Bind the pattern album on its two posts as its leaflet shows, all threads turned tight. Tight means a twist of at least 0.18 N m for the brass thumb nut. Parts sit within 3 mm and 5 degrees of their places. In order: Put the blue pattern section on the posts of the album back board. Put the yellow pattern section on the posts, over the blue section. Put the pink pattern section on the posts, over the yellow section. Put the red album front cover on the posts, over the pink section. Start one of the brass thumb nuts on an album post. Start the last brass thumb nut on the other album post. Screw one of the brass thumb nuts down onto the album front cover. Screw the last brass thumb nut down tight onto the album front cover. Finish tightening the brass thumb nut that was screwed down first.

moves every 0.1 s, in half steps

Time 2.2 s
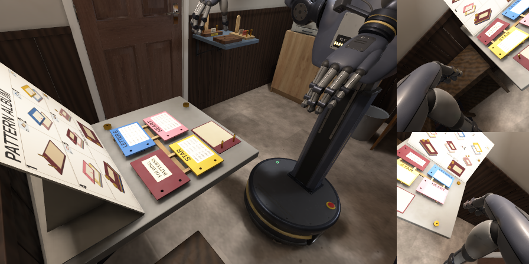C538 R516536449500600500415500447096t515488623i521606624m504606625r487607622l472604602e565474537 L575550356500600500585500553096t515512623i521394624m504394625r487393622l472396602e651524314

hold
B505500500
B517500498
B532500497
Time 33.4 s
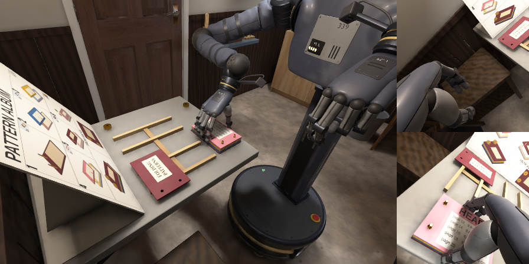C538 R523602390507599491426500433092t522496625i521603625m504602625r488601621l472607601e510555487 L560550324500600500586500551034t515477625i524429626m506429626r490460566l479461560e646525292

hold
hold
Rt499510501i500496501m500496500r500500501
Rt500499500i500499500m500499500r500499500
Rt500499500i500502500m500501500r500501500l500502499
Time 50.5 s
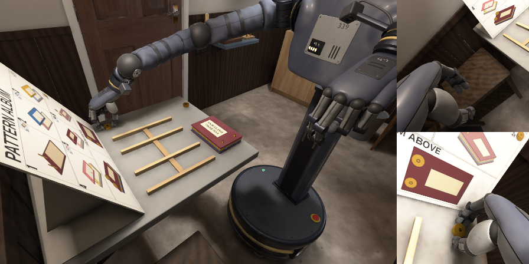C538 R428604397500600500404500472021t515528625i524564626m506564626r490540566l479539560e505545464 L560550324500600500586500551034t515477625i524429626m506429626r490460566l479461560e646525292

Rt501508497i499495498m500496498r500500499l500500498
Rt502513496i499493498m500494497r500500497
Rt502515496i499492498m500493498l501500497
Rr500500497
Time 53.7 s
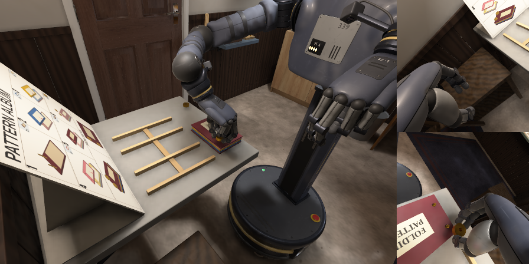C538 R523593372500600499593500463018t515530624i524563626m506562625r490543556l478542551e507547456 L560550324500600500586500551034t515477625i524429626m506429626r490460566l479461560e646524292

hold
hold
hold
R506502511
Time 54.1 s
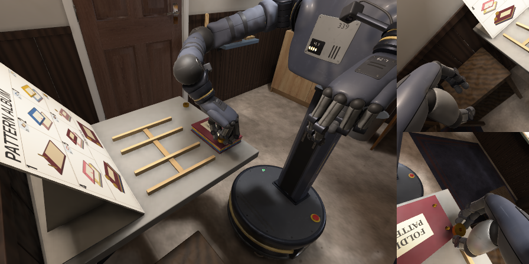C538 R524594372500600499593499464018t515530624i524563626m506562625r490543556l478542550e507547455 L560550324500600500586500551034t515477625i524429626m506429626r490460566l479461560e646524292

R510506519
R510508518t500513496i498492497m500494497
R506508511
R502508504
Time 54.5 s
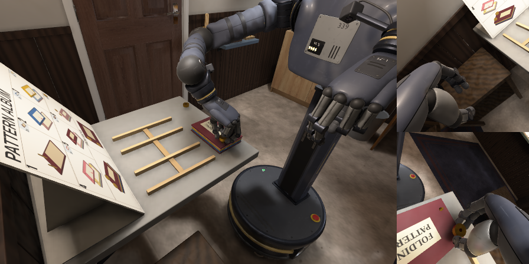C538 R525596375500600499593499464018t514529624i523562625m506562625r490543556l478542550e507548458 L560550324500600500586500551034t515477625i524429626m506429626r490460566l479461560e646524292

R500510500
R500510500
R501508502
R500504500
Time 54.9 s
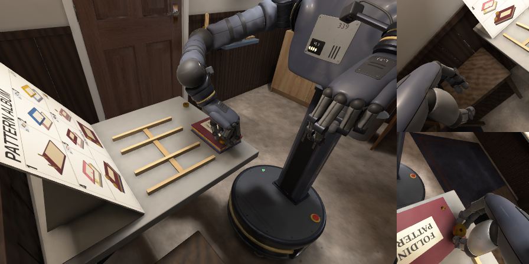C538 R525597375500600499593499464018t514529624i523562625m506562625r490543556l478542551e507549458 L560550324500600500586500551034t515477625i524429626m506429626r490460566l479461560e646524292

R500502500
hold
Rt502515496i499493498m500495498
R500502500500508500500
R500502500500546500500e495500541
R500502500500580500500
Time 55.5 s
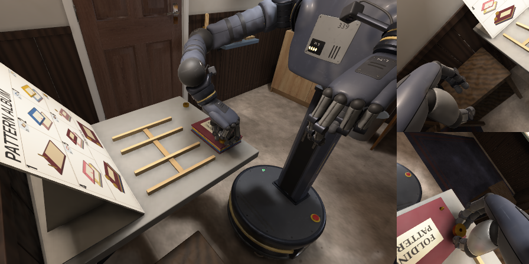C538 R525597375500600499587500451018t514529624i524562625m506562625r490543556l478542551e507549462 L560550324500600500586500551034t515477625i524429626m506429626r490460566l479461560e646524292

R501502502499562498500
R500502500499524498500
hold
hold
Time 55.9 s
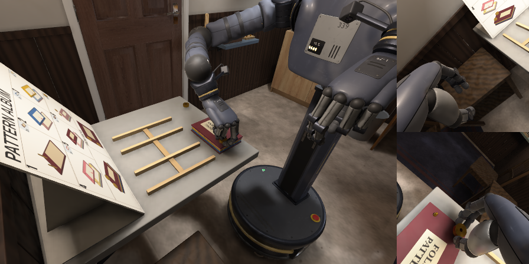C538 R525598375500600499571499429018t513529624i524562625m506562625r490543556l478542550e506550468 L560550324500600500586500551034t515477625i524429626m506429626r490460566l479461560e646524292

R500502500500540500500
R500502500500578500500
R501502502500590500500e511528546
R501502502500592500500t504514496e530568529
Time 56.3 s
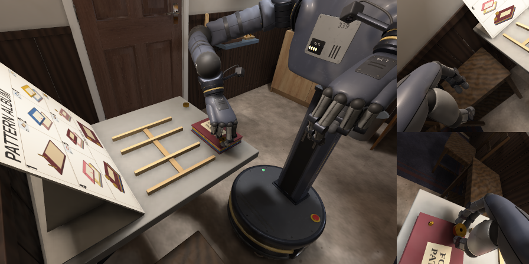C538 R525597375500600500541500409018t513530624i524562625m506563625r490543556l478542550e507552476 L560550324500600500586500551034t515477625i524429626m506429626r490460566l479461560e646524292

R500502500499584498500e541582512
R500502500499550498500
hold
R500502500
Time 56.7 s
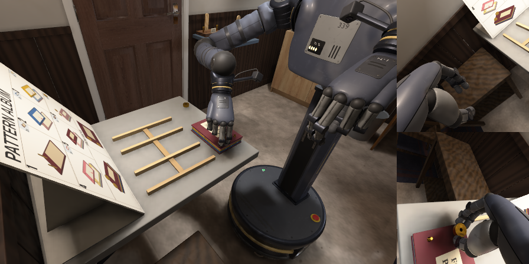C538 R525597375501600499495499400018t513530624i524562625m506563625r490543556l478542550e512562477 L560550324500600500586500551034t515477625i524429626m506429626r490460566l479461560e646524292

hold
R500502500500512500500
R501502502500550500500
R501502502502582499500
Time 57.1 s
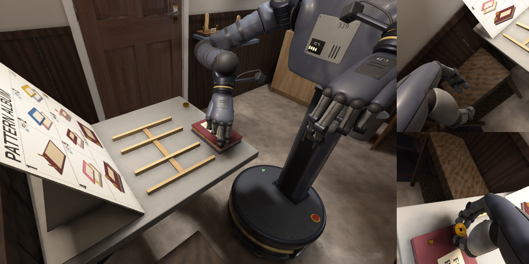C538 R525597375500600499479499402018t514530624i524563625m506563625r490543556l478542550e513564476 L560550324500600500586500551034t515477625i524429626m506429626r490460566l479461560e646524292

R500502500502596499500
R500502500500600500500
R500502500501600502500
R500502500501592502500
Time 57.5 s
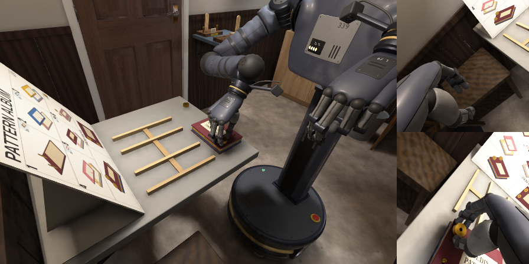C538 R525597375501600499420500440018t514530624i524563625m506562625r490543556l478542550e520574464 L560550324500600500586500551034t515477625i524429626m506429626r490460566l479461560e646524292

R500502500500570500500
R500502500502550499500
R502502499502540499500e494482460
R504502498500538500500e443418462
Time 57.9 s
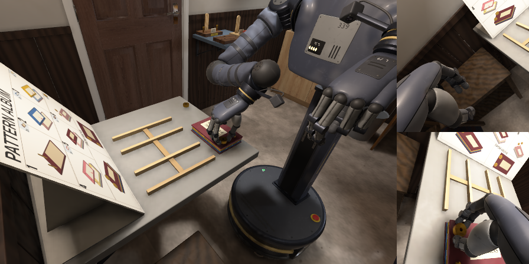C538 R525598375501600499402500479018t514530624i524563625m506563625r490543556l478542550e524575453 L560550324500600500586500551034t515477625i524429626m506429626r490460566l479461560e646524292

R502502499500540500500e427380458
R498502501502552499500e442366443
R496502502504566498500e467374431
R496502502502562499500e488406440
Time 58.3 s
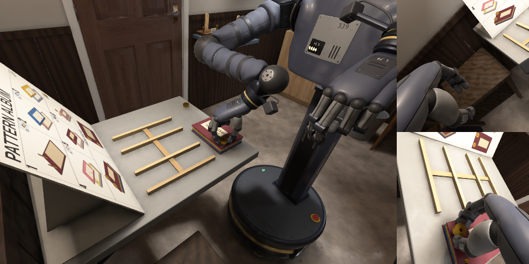C538 R526598375500600499401500517018t515529624i524562625m506562624r490543556l478542550e512549441 L561550324500600500586500551034t515477625i524429626m506429626r490460566l479461560e646524292

R496500502502536499500
hold
hold
hold
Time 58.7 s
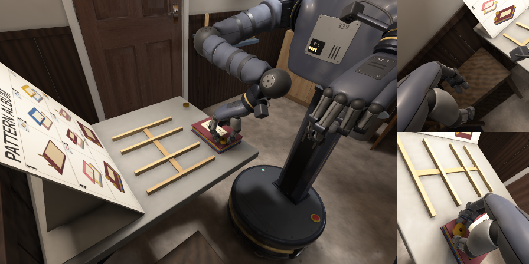C538 R525598375500600500405500532018t515529624i524562625m506562624r490543556l478542550e512543437 L560550324500600500586500551034t515477625i524429626m506429626r490460566l479461560e646525292

hold
R500502500t502509498i499495499m500497499e497488499
Rt500501500i500499500m500499500e496482497
Rt500499500i500501500m500501500
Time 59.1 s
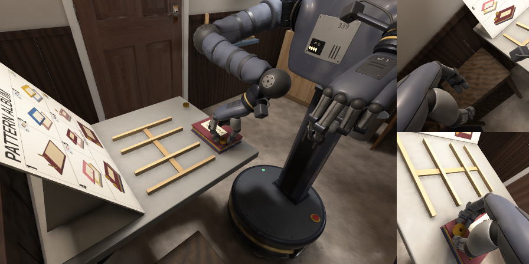C538 R525598375500600500405500532019t515529624i524563625m506562625r490543556l478542550e512541437 L560550324500600500586500551034t515477625i524429626m506429626r490460566l479461560e646524292

R500500500500498500500t500498500i500503500m500503500e496482497
R500484500t500497500i500504500m500504500e494466497
R498466505t500495500i500506500m500507500r500499501l500499501e490464503
R487464530500494500500t500495500i500505500r500499502l501497503e480470531
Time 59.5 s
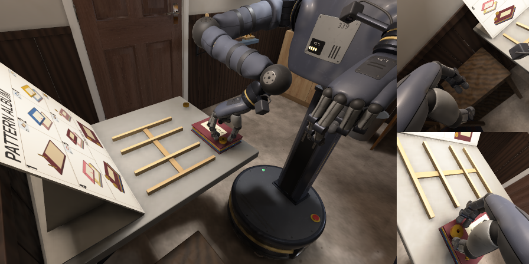C538 R525594375500600500405500531027t515525624i524567625m506567625r490543556l478542551e510536436 L560550324500600500586500551034t515477625i524429626m506429626r490460566l479461560e646524292

R472470558500488500500t500497500i500504500m500504500r500498506l500499504e468474567
R462484577499478498500r500499504l500499503e465476594
R458496586500468500500m500501501l500500506e466474614
R457500589500462500500r500498503l501499504
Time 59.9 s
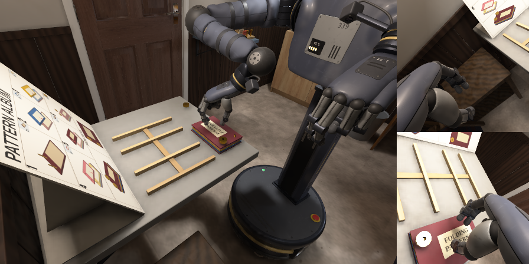C538 R517590390500600499401500516034t514522624i524571625m506571625r490541561l478539555e503530455 L560550324500600500586500551034t515477625i524429626m506429626r490460566l479461560e646524292

R457500589500458500500r500498503l501500504
R457500589500456500500r500499503
R457500589500454500500e517476654
R457500589500454500500r500501501e535472656
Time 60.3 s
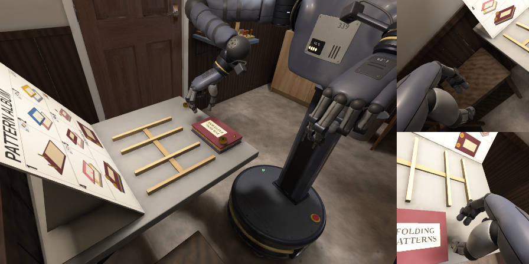C538 R508591410500600499402500482034t514522624i524571625m506571626r490539564l479539559e503525488 L560550324500600500586500551034t515477625i524429626m506429626r490460566l479461560e646525292

R457500589500454500500r500501501
R457500589500456500500r500501501
R459502588500458500500r500500501
R461510583499462503500
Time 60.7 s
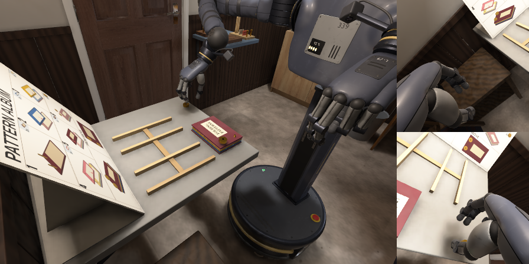C538 R499591429501600500413500451034t514522624i524571625m506571626r490540565l479539559e517522520 L560550324500600500586500551034t515477625i524429626m506429626r490460566l479461560e646524292

R466522571499466503500
R478532544500474500500
R491532516500484500500
R497522504
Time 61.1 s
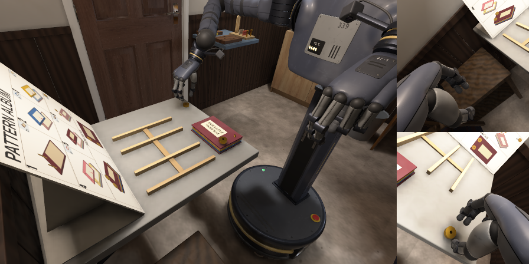C538 R494597439500600499424499435034t514522624i524571625m506571626r490540566l479539559e527523531 L560550324500600500586500551034t515477625i524429626m506429626r490460566l479461560e646524292

R500508500500498500500
hold
hold
R501514497502500499500
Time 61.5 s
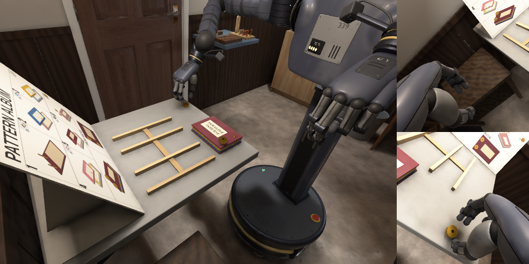C538 R494598439500600499425499434034t514522624i524571625m506571626r490540566l479539559e527524531 L560550324500600500586500551034t515477625i524429626m506429626r490460566l479461560e646524292

R502530495
R502534495
R499524498
R501512502
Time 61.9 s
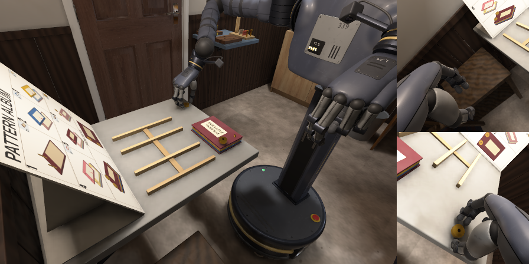C538 R494603438500600500425500434034t514522624i524571625m506571626r490540566l479539559e525525529 L560550324500600500586500551034t515477625i524429626m506429626r490460566l479461560e646524292

hold
hold
hold
Rt501504500i500496500m500495500
R500500500t501511500i500489500m500494500
